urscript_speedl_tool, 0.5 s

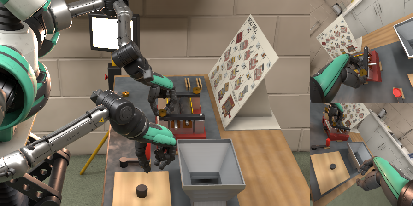R -2 655 883, 0 100 0, 80 0 60, 18, tips 15 31 124, 23 63 125, 6 64 125, -10 40 66, -21 39 60. L 22 711 1226, 0 100 -2, -89 -1 -45, 17, tips 15 -31 124, 24 -64 125, 6 -62 125, -10 -40 60, -21 -40 55. Base. Camera 858, 0 49 87, 100 0 0

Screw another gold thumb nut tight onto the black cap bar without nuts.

speedl(in_tool([0.000, 0.000, 0.000, 0.00, 0.00, 0.00]), a=5) # right
rq_move(206) # right
set_thumb([0.000, 0.000, 0.000]) # right
set_index([0.000, 0.000, 0.000]) # right
set_middle([0.000, 0.000, 0.000]) # right
set_ring([0.000, 0.000, 0.000]) # right
set_little([0.000, 0.000, 0.000]) # right
speedl(in_tool([0.000, 0.003, 0.000, 0.00, -0.01, 1.98]), a=5) # left
rq_move(251) # left
set_thumb([0.000, -0.008, -0.003]) # left
set_index([-0.001, 0.006, -0.001]) # left
set_middle([0.000, 0.007, -0.002]) # left
set_ring([0.000, -0.002, -0.006]) # left
set_little([-0.002, -0.001, -0.006]) # left
set_base([0.000, 0.000, 0.000])
